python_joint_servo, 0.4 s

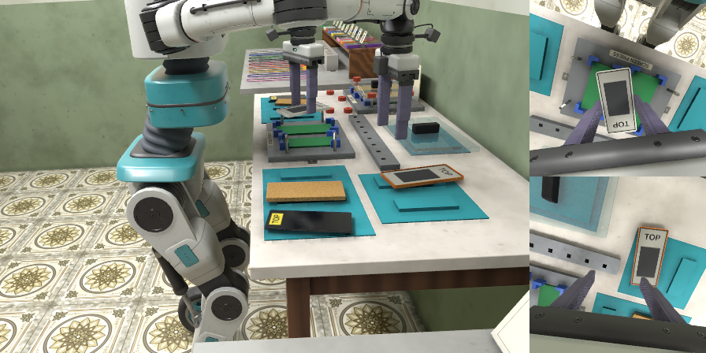R joints 101 37 -104 86 -81 84 38, 521 -208 104, 0 0 -100, 15 -99 0, 93. L joints 103 16 -100 113 -80 79 -57, 339 14 102, 0 1 -100, -47 88 1, 64. Torso joints 346. Base. Camera 247 -1225 437, -2 92 -40, 100 0 -5
right.servo_j([1.762, 0.651, -1.808, 1.500, -1.405, 1.464, 0.668])
right.gripper.move(0.093)
left.servo_j([1.806, 0.279, -1.753, 1.974, -1.403, 1.387, -0.990])
left.gripper.move(0.064)
torso.move(0.346)
base.move(0.000, 0.000, 0.000)

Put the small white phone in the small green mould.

right.servo_j([1.674, 0.651, -1.837, 1.247, -1.425, 1.404, 0.380])
left.servo_j([1.705, 0.109, -1.794, 1.818, -1.498, 1.338, -1.439])
left.gripper.move(0.059)
